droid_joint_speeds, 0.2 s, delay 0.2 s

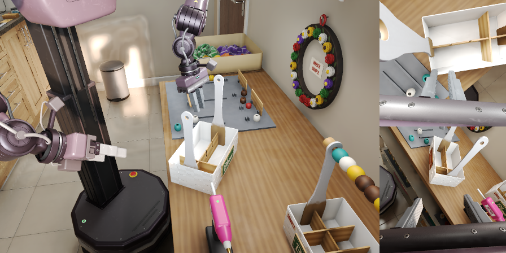R joints 64 83 -99 98 -26 35 3, 438 -297 239, 25 74 -63, 88 9 46, 74. L joints 75 30 -106 99 -61 -29 -33, 455 88 170, 23 -2 -97, -14 -99 -1, 19. Torso joints 887. Base. Camera 874 -604 656, -46 68 -57, 85 53 -5

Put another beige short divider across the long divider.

[-0.01, -0.02, -0.01, -0.03, 0.01, 0.01, 0.00, 0.32, 0.23, 0.60, -0.35, -0.21, 0.58, 0.60, -1.80, 0.83, 0.005, 0.000, 0.000, 0.00]
